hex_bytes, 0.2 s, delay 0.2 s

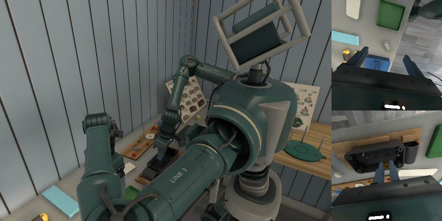R -18 554 693, -19 98 10, -46 0 -89, 15. L -171 454 430, 1 100 1, 85 0 -53, 99. Base. Camera 1494, 0 43 90, 100 -1 0

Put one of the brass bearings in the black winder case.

81C80C86F800800800FFF8007FF8007F18048061AA800800800
